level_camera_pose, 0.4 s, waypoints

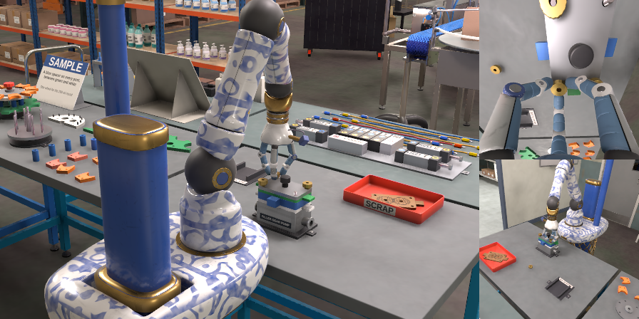R 106 648 1582, 0 100 1, -95 0 -32, 24, tips 0 -19 146, 17 10 146, -18 10 146. Base. Camera 784, 0 36 93, 100 -1 0
R526662646500600501405500468024t500500500i500500500m500500500 B500500500

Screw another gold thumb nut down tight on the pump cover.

R526662646500600500406500466005t500509496i488493494m512493494
